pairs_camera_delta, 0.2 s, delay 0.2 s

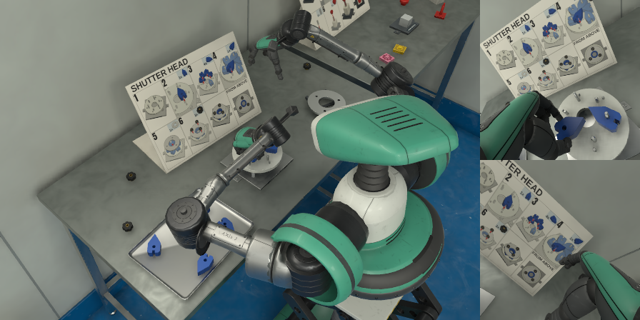R 81 -290 1493, 0 66 75, -75 -49 44, 96, tips 15 -12 123, 23 106 124, 6 106 125, -10 40 66, -21 39 60. L 36 -24 1424, 8 57 82, 77 49 -41, 19, tips 15 -22 124, 15 -67 125, 7 -45 62, -10 -43 56, -22 -42 51. Base. Camera 1152, 0 -66 -75

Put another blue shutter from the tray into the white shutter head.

R: thumb thumb_x=+0 thumb_y=+0 thumb_z=+0 index index_x=+0 index_y=+0 index_z=+0 middle middle_x=+0 middle_y=+0 middle_z=+0 ring ring_x=+0 ring_y=+0 ring_z=+0 little little_x=+0 little_y=+0 little_z=+0 | L: position x=+0 y=+16 z=+18 grip=-15 thumb thumb_x=+1 thumb_y=-15 thumb_z=-3 index index_x=+2 index_y=+13 index_z=-3 middle middle_x=+0 middle_y=+0 middle_z=+0 ring ring_x=+0 ring_y=+0 ring_z=+0 little little_x=+1 little_y=+1 little_z=+1 | base forward=+0 left=+0 turn_left=+0.0
